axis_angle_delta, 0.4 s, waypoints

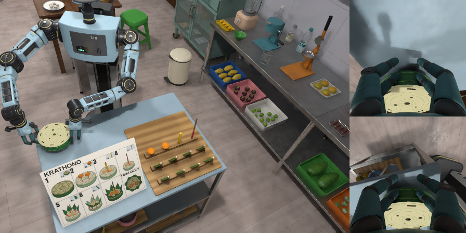R 576 -226 847, -5 17 -98, -96 -26 0, 36, tips 19 -26 131, 19 26 131, -19 26 131, -19 -27 131. L 521 -23 846, 5 -17 -98, 96 27 0, 36, tips 19 26 131, 19 -26 131, -19 -26 131, -19 26 131. Base. Camera 1390 443 2076, -66 6 -75, -4 99 11

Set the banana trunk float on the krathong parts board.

right position: -0.2 0.8 1.1; rotation: 0.91 0.22 0.36 0.8; gripper: 3.6; thumb: 0.0 0.0 -0.1; index: 0.0 0.1 0.0; middle: 0.0 0.1 0.1; ring: 0.0 0.2 -0.1
left position: 0.0 -0.6 1.3; rotation: -0.96 -0.29 0.04 0.7; gripper: 3.5; thumb: 0.0 0.0 0.0; index: 0.0 -0.1 0.0; middle: 0.0 0.0 0.0; ring: 0.0 0.0 0.0
base: 0.0 0.0 0.0
